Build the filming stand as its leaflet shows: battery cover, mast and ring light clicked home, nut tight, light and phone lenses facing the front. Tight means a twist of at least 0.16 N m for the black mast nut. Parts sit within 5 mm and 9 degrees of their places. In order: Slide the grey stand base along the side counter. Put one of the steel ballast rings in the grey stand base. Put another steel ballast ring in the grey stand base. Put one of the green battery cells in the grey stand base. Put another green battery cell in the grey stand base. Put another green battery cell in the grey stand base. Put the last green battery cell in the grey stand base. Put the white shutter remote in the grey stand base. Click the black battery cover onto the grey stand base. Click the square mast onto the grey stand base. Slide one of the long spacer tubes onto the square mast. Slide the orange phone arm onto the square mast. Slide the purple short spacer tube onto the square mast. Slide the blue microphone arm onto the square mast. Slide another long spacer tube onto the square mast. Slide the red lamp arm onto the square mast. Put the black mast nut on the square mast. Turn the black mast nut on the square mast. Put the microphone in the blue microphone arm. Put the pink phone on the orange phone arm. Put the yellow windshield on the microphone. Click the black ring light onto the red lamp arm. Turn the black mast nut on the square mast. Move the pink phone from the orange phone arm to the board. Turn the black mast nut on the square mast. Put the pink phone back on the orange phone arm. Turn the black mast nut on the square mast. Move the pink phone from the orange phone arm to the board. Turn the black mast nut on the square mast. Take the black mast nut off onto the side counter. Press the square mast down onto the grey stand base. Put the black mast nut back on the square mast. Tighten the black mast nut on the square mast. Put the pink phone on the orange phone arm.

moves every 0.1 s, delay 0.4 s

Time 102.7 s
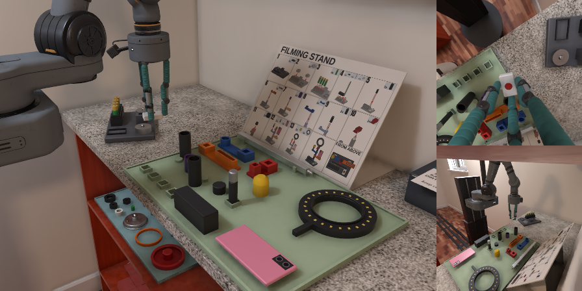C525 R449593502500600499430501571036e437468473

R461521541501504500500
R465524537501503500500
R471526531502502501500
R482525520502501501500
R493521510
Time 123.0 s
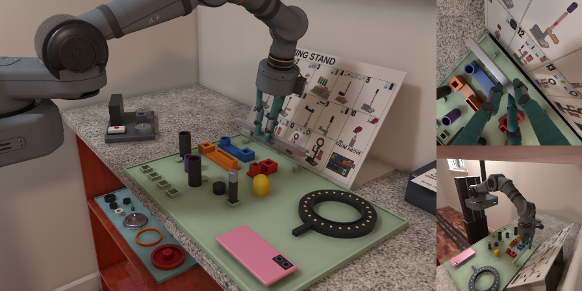C525 R527606501487598514581502559026e490509464

R461482526476482493500
R462483523477482490500
R464484522479482487500
R465485520482482484500
R465485519484482482500
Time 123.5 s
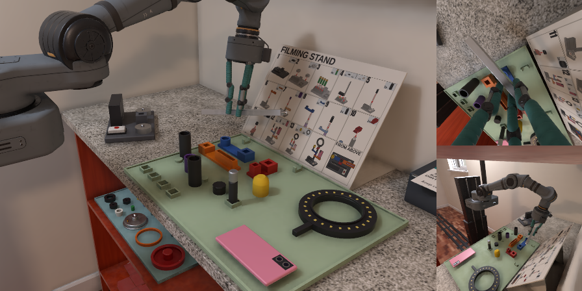C525 R506595517490596473561527574026e473512497

R466485519487482480500
R466485520490481478500
R466486519494481478500e446497508
R465486519497480478500
R465487517500480479500
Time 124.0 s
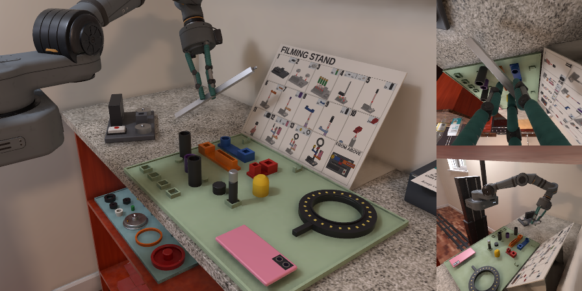C525 R487587528529579446545539580026e444511516

R464487518503480479500
R462487517506480480500
R460488517507480481500
R457489517509480483500
R453492517511480485500
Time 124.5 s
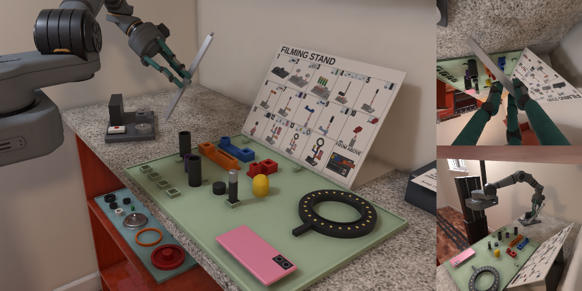C525 R468580538575553462527528592026e415509517

R452497514511481488500
R456503511509485491500
R470510506505492495500
R484515503
R495511501
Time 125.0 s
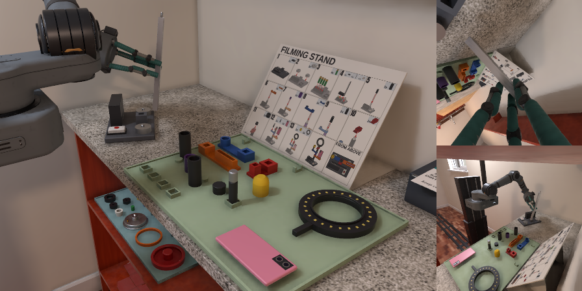C525 R445574548596527503495506600026e391512510

hold
R501500499
R500500499500499500500
R500500500
hold
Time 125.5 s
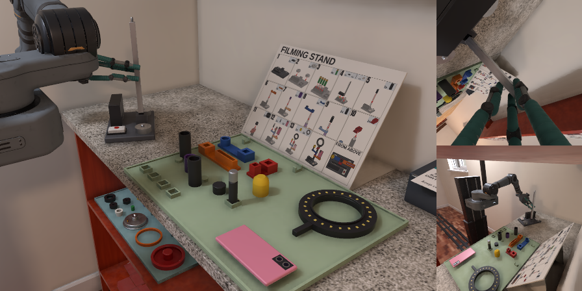C525 R434579550597520514485501599026e383518510

hold
R500501500501500500500
R500503500
R500505500
R500507500
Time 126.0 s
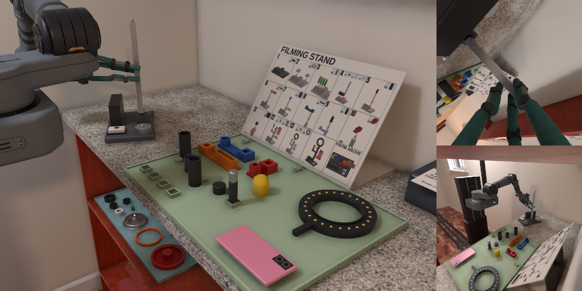C525 R434579550597521515485501599026e383518509

R500511500
R500516500
R500515500
R500512500
R500508500
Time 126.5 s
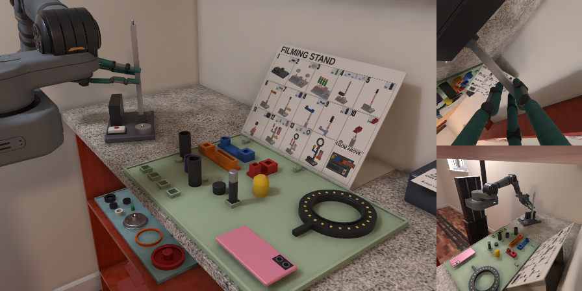C525 R434582550597521515485500599026e383521510

R500506500
R501509500
R501510501499499501500
hold
hold
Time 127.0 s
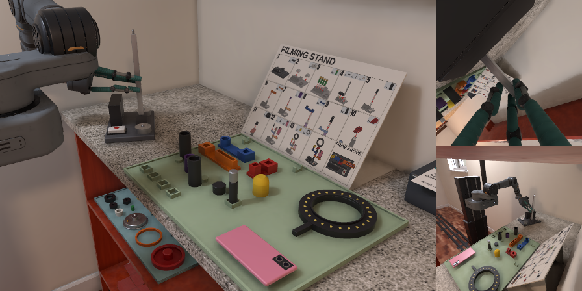C525 R434588550597520515485499599026e382526511

R502506501
R502503501
R500499501499500502500
R500496501
hold
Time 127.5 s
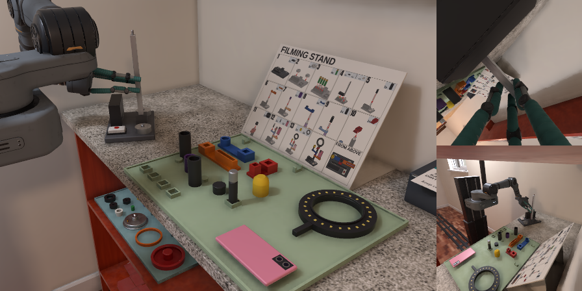C525 R434588550597518516484499599026e382526511

hold
R500496501500500500512
hold
hold
R500500500
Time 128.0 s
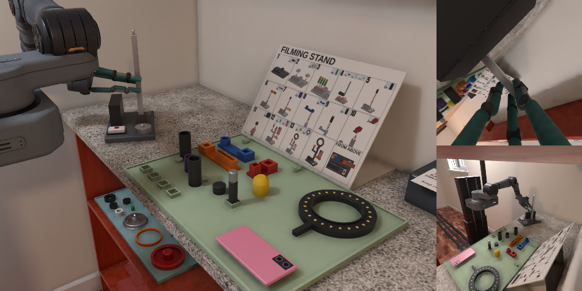C525 R434588550597521515484500599026e382525510

R499500499
R489498498
R479496494499500500515
R478495483495501501500
R486495472489502503500
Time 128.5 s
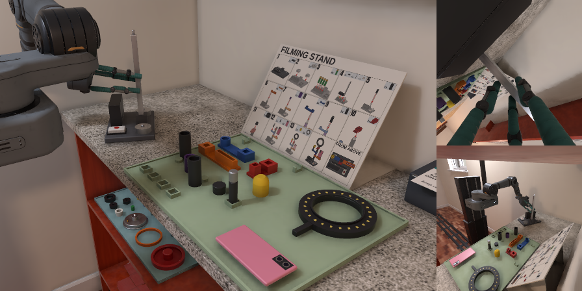C525 R434587550597521515484500599038e382524510

R499496466482503506500
R509498464476504508500
R513499466473505511500
R515500469474504513500
R518500471475503515500
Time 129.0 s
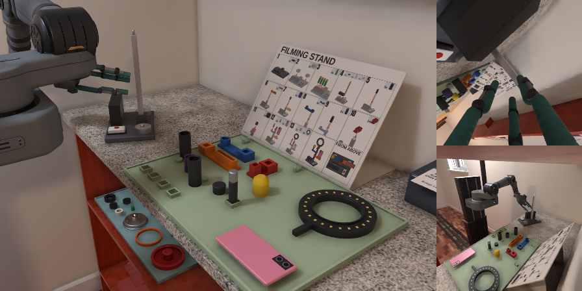C525 R426585541596525512485511598053e378517506

R520501472476503516500
R522501475478502519500
R523502477480501521500
R526503478482500522500
R529504478484499524500
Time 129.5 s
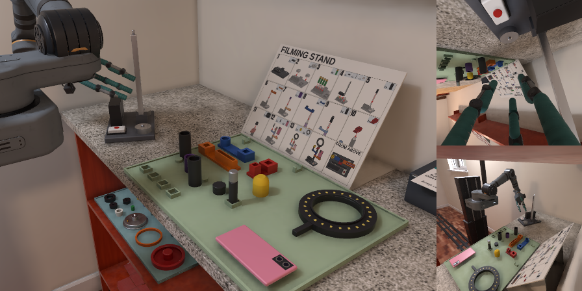C525 R434584524588547490482551584053e391502502

R533505479488498526500
R537508481491497526500
R539513482495497523500
R537518485498497518500
R526519489500498511500
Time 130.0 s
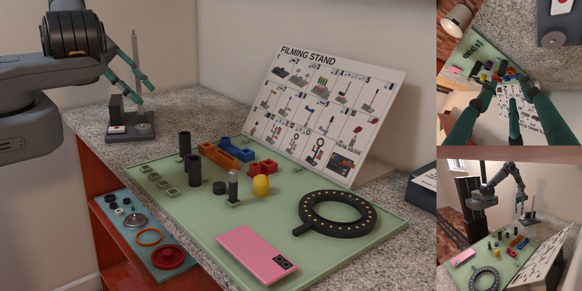C525 R447586512563572470457564563053e416489495

R515516492500499505500
R506509497
hold
hold
hold
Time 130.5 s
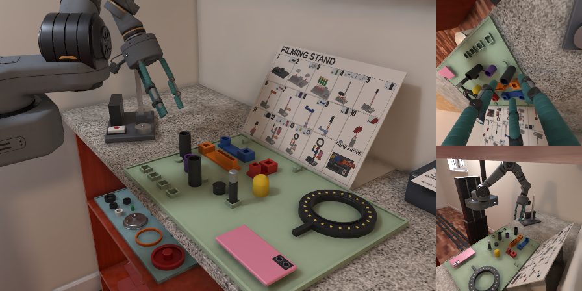C525 R465594504538586468434550556053e435487489

R501504498
R503509496
R507517493
R510523491e508517500
R512527490e509518502
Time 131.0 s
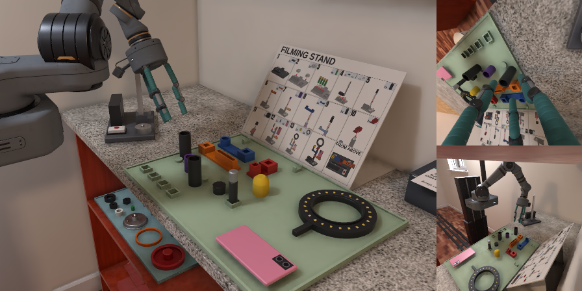C525 R466596503538587468434550556053e436488489

R512526490e509515504
R508518494e507511501
R504509497
R501504498
hold
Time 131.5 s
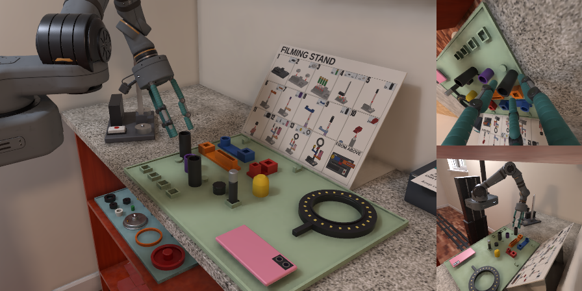C525 R471609498538586467435550556053e440496491

R500500501
R500500500500500500478
hold
hold
hold
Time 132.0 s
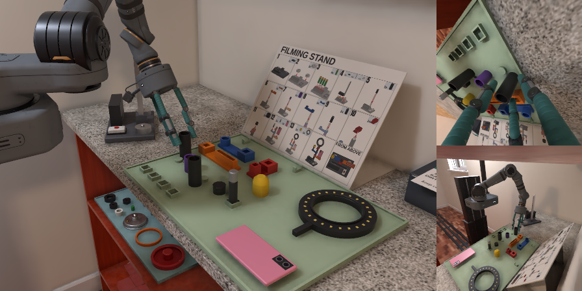C525 R472611498538586468434550556053e441497491

hold
hold
hold
hold
hold
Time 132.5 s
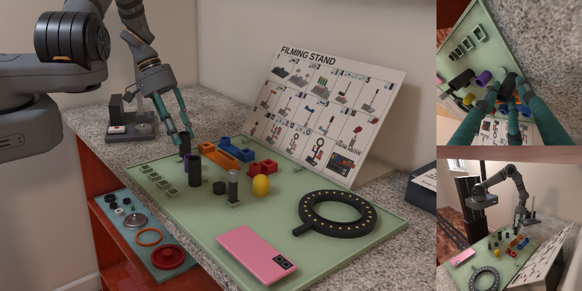C525 R472611498538586468435550556039e441497491

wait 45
R500498500
R500493500e500493500
R500486500e501486501
R500479500e501479501
R500474500e500475499
R500472500e500473498
R500474500e500475499
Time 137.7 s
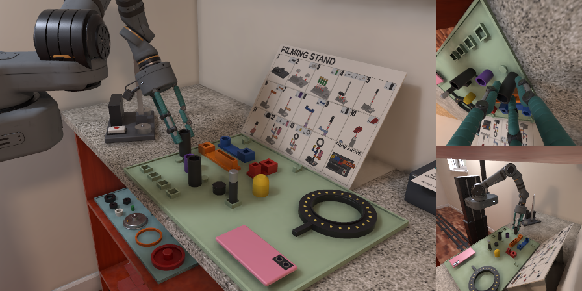C525 R472607498538586467435550556038e441494491

R500476500e500477500
R500478500e500478500
R500478500e500478500
R500480500e500479502
R500486500e501484503
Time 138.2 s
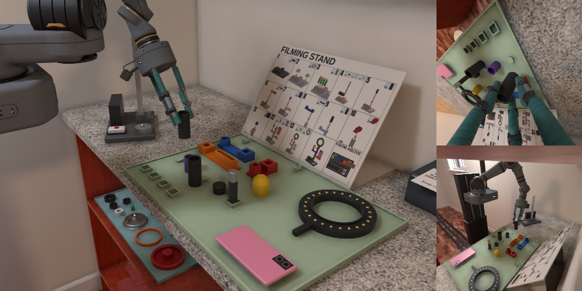C525 R472592498538587468434550556038e441480490

hold
hold
hold
hold
hold
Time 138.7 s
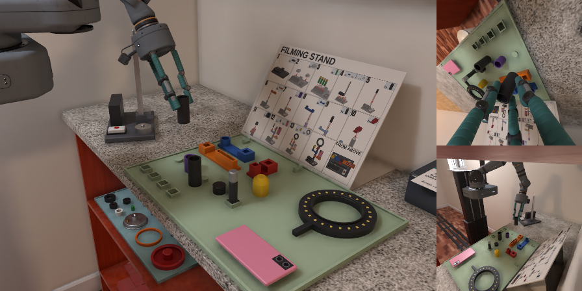C525 R472586498538586467435550556038e441472491

R500499500
hold
hold
hold
hold
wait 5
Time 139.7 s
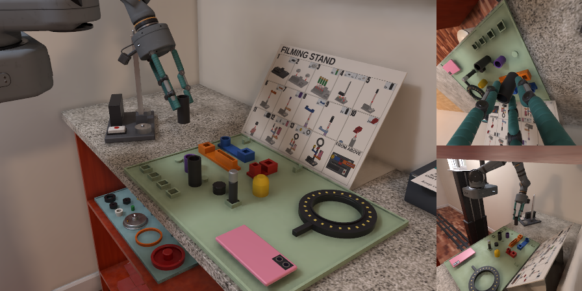C525 R472585498538586468435550556038e441472491

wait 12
R498488503
R495475507500499500500
R489466514500497500500
R483461521499496500500
R479459528499495500500
R477459533499494500500
R475461535499493500500
R474462535500493500500
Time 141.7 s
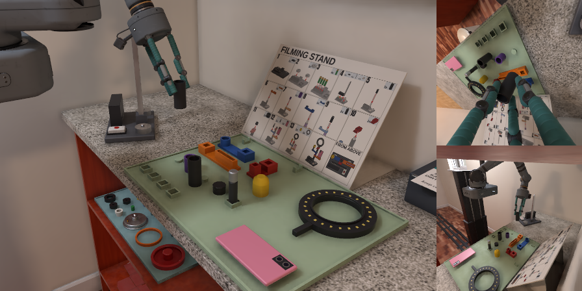C525 R468572503539587470432549554038e437463488

R474463536500492499500
R474465537500492499500
R473466538499493499500
R472467539499493499500
R471469539500493499500
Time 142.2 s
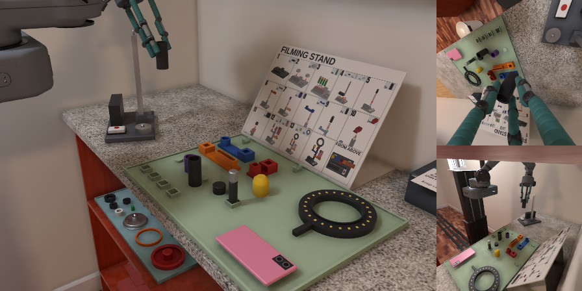C525 R455550522542587475425549545038e427455490

R471471539500493499500
R473479538500494499500
R475490534500496498500
R483504524
R491512513500499499500
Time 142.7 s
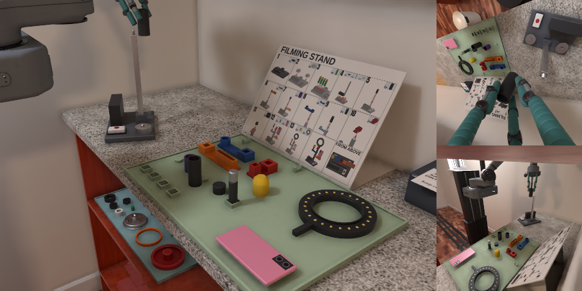C525 R440533542545587480420549534038e416454500

R498510504
hold
hold
hold
hold
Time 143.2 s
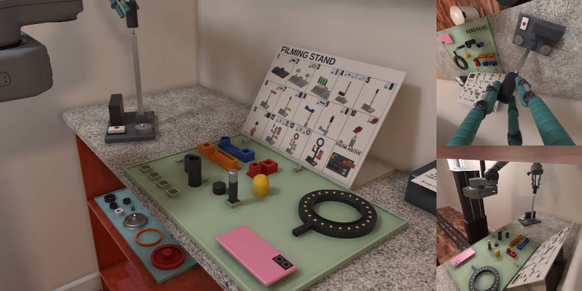C525 R432534553547586482419550531038e408460509

R500500501
hold
hold
hold
hold
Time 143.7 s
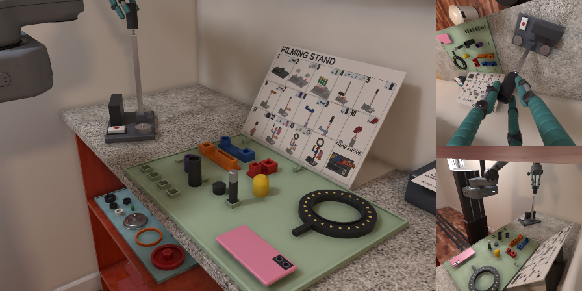C525 R432534553547587482419550531038e408460509

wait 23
R500506500e501505500
R500512499e502507499
R500514499
R500513500501500501500
R500513500
R500516500
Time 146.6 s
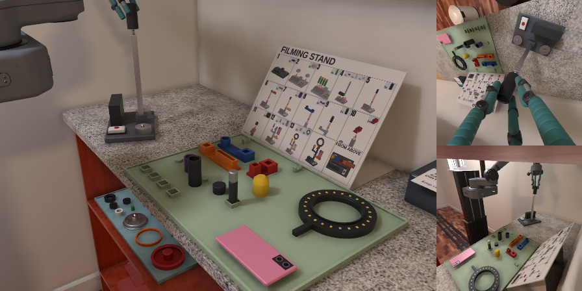C525 R432535553547587482419550531038e408461509

R500524501
R500532501
R499540500
R500543500
R500544500
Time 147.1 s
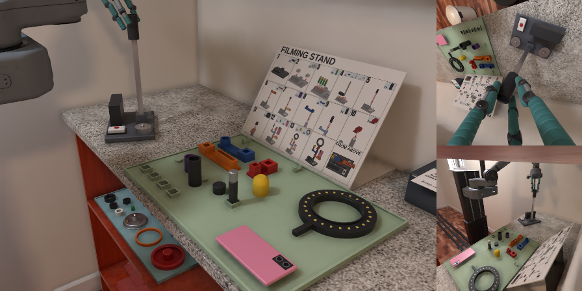C525 R432545553546587482419549532038e409465511

R500545500
R499545500
R500544500
R500544500
R500544500e500533507
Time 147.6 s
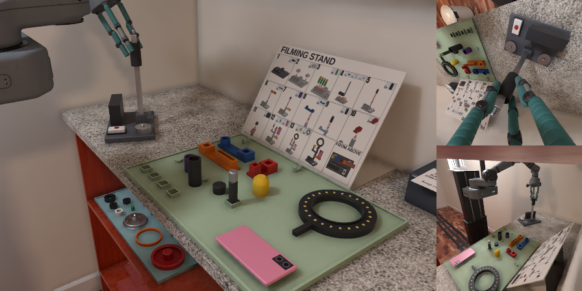C525 R432569553547587482419550532038e409477516

R500540500
R500535500
R500526501
R499518501
R499509500
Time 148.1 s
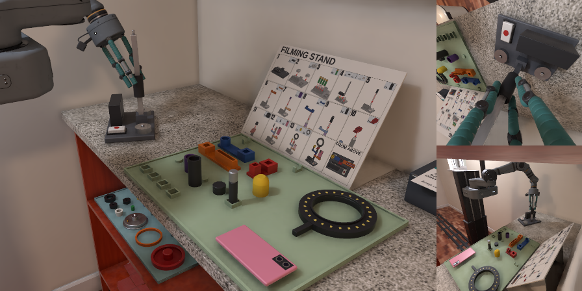C525 R432590552547586482419550531038e408493520

hold
hold
hold
hold
hold
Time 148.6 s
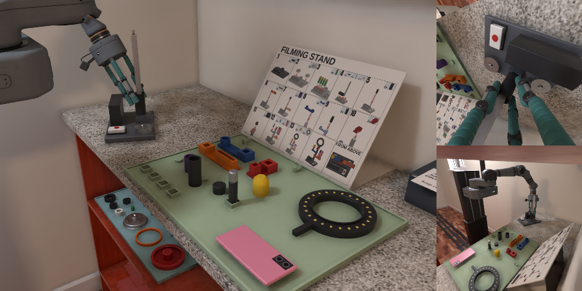C525 R432601553547587483419550532038e407499522

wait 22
R501501500500500500513
hold
hold
hold
hold
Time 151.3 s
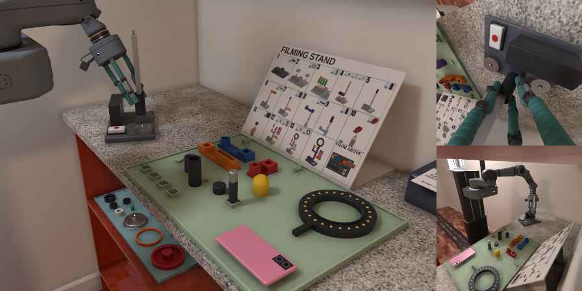C525 R432601553547587483419550532039e407499521

hold
R497494501
R491483503
R485473505
R482468506
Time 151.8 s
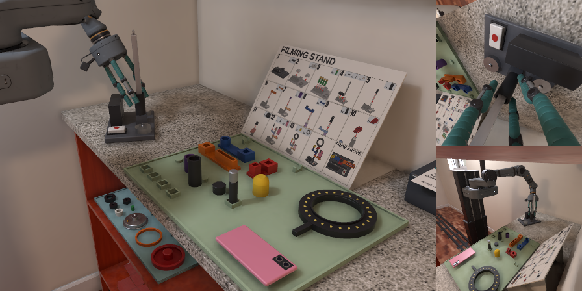C525 R432601553546587483419550532052e408499521

R480462501500500500487
R478456490500500502500
R482458474501501504500
R493468456502501505500
R505481445502502506500
